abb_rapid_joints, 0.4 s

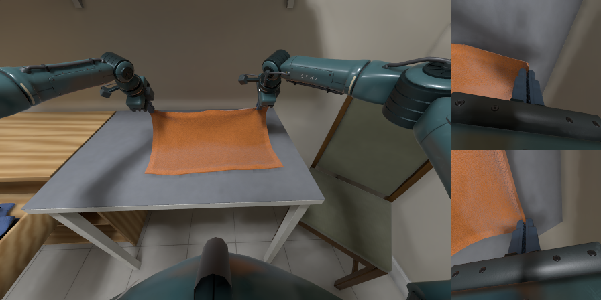R joints 103 23 -106 61 -96 61 -47, 703 -172 314, 54 0 -84, 84 -1 54, 3. L joints 104 32 -108 61 89 -58 -59, 703 259 312, 53 0 -85, 85 -1 53, 3. Torso joints 296. Base. Head -3 41. Camera 113 -4 604, 75 -4 -66, -5 -100 0
T_ROB_R: MoveAbsJ [102.9,22.8,-106.1,61.0,-95.6,60.9,-47.4], vmax, fine, tool0;
T_ROB_R: g_MoveTo 2.5;
T_ROB_L: MoveAbsJ [103.7,32.2,-108.0,61.4,88.9,-58.1,-58.5], vmax, fine, tool0;
T_ROB_L: g_MoveTo 2.5;
Set_torso [296.2];
Set_base [0.0,0.0,0.0];
Set_head [-3.0,41.4];

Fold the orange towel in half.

T_ROB_R: MoveAbsJ [105.9,29.2,-107.6,74.7,-100.0,61.0,-39.0], vmax, fine, tool0;
T_ROB_R: g_MoveTo 1.5;
T_ROB_L: MoveAbsJ [106.8,38.6,-109.1,75.3,83.9,-58.3,-50.1], vmax, fine, tool0;
T_ROB_L: g_MoveTo 2.1;
Set_base [0.0,-0.1,0.0];
